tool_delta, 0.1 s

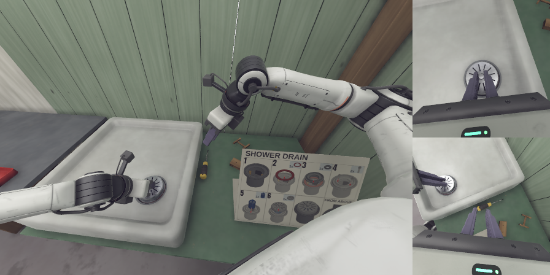R 13 334 363, -31 92 25, 61 -1 79, 26. L -227 501 280, 5 85 52, 99 0 -10, 17. Base. Head -25 42. Camera 622, 0 67 74, 100 0 0

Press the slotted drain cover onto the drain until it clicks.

R501501501500500500500 L501501500500499500483 B500500500 E501500
